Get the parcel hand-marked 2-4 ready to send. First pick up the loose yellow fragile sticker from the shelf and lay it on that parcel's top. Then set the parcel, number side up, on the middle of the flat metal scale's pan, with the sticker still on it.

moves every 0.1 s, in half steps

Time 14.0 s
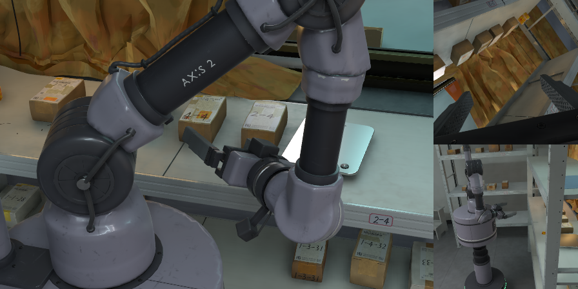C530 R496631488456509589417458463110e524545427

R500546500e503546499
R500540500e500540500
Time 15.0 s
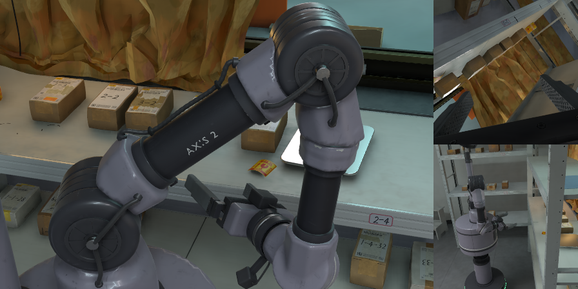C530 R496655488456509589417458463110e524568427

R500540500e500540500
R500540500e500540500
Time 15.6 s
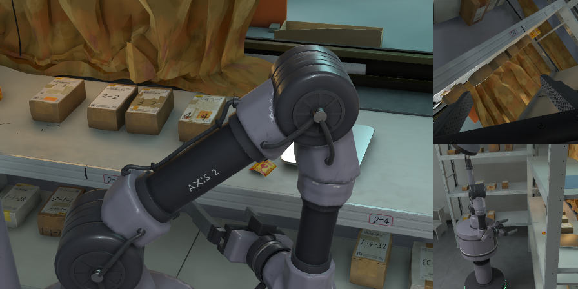C530 R496668488456509589417458463110e524581427

R500538500e497538501
R500532500e493532500
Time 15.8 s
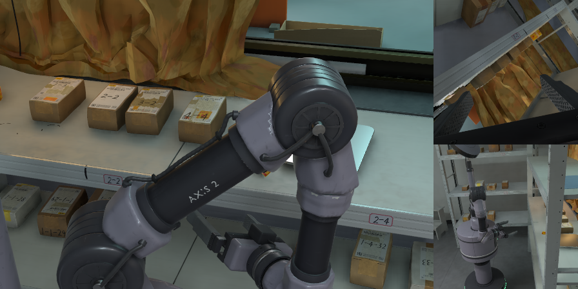C530 R496672488456509589417458463110e524585427

R500522500e490522501
R500512500e496512500
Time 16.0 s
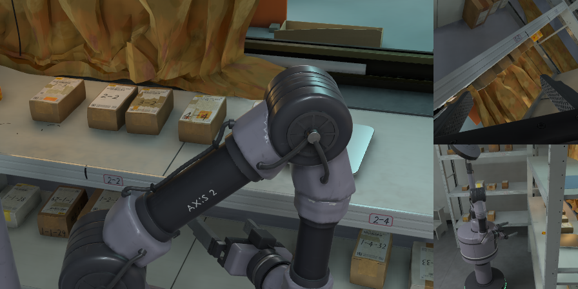C530 R496674488456509589417458463110e523588427

hold
hold
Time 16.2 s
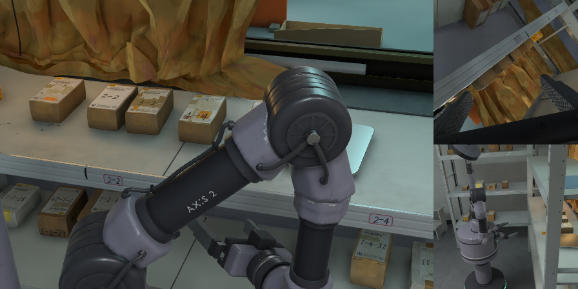C530 R496674488456509589417458463110e523588427

hold
hold
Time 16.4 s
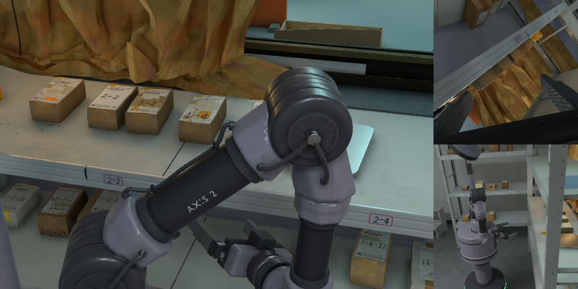C530 R496674488456509589417458463110e523588427

R493494500497488493497
R487486499495474485492
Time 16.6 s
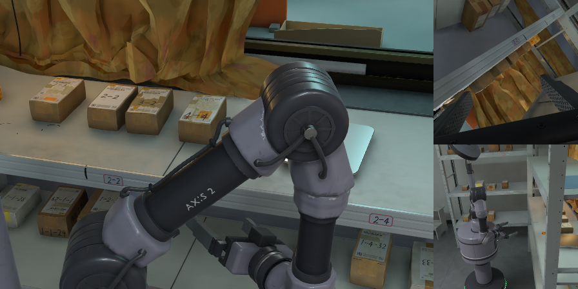C530 R495674488453511587418459461110e522587428

R481480500493462474500
R479476499492454468487
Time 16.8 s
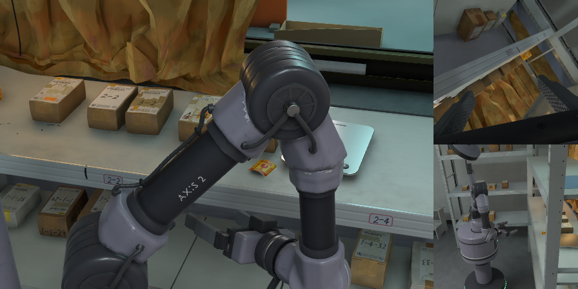C530 R493671487440521577422468447097e516581431

R481478500491450466500
R487482499493450467495
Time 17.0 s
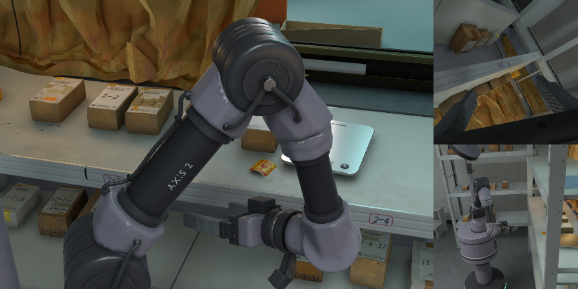C530 R491668487430532563429476434092e508575436

R494486498494450465500
R499490502495450463495
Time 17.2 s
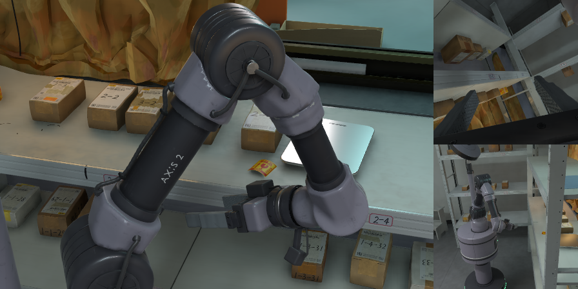C530 R490667487424544548440483422087e502571439

R504492505496452462500
R510496507497452460495
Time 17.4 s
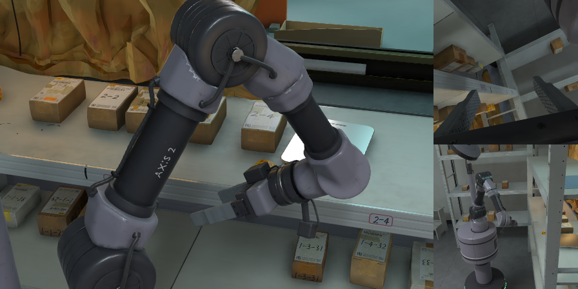C530 R491666488424556534454489412082e497569442

R517498511499452461500
R522500517500454460495
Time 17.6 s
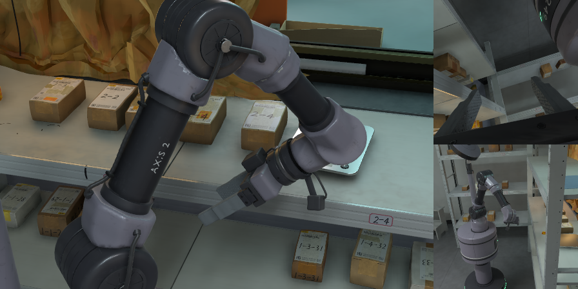C530 R493666489428567519469495405077e492567445

R525502523503456459500
R529502528505456458494
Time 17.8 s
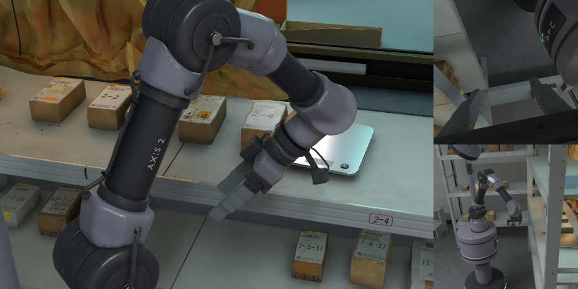C530 R495666491435575511481498402077e488566447

R534504536507456457500
R535506542509456456495
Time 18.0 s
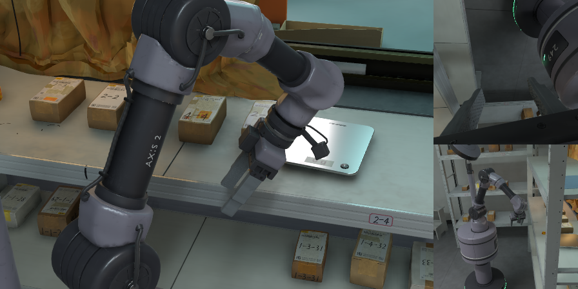C530 R499667495446584503499502400071e485566449

R537506550512456455500
R538504555514458457496
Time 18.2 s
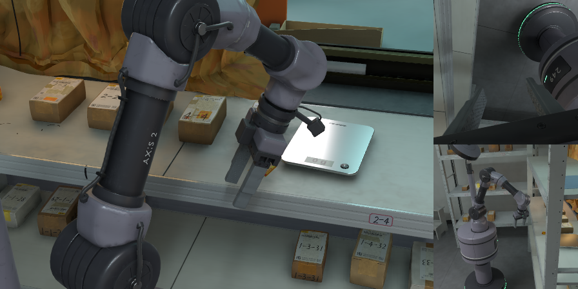C530 R504667502465594498521505402062e482565451

R537504564515458458500
R534506572518458457500
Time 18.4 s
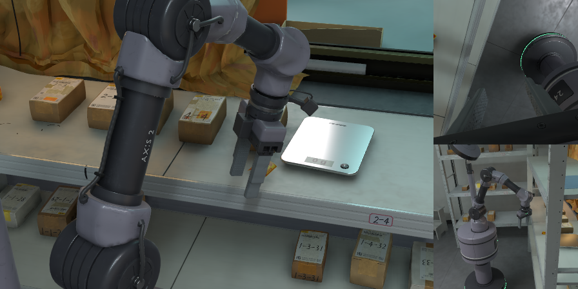C530 R508668509480598499537506407062e479565453

R533506578521460456500
R531504584524460459500
